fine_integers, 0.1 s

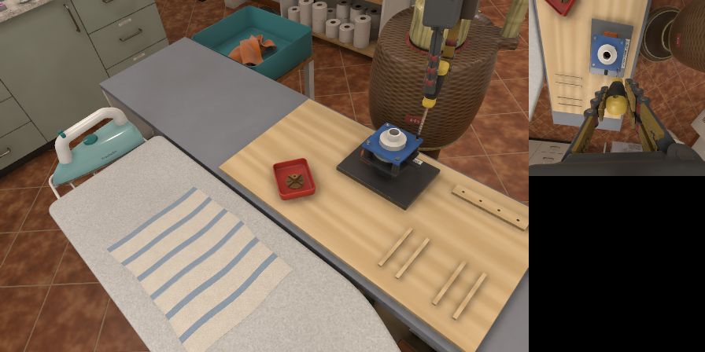R 507 27 287, 1 7 -100, -99 16 0, 31. Camera 1192 33 747, -56 -35 -75, -41 90 -12
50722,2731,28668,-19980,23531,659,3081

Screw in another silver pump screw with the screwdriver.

50552,3055,28591,-25442,17767,1049,2166
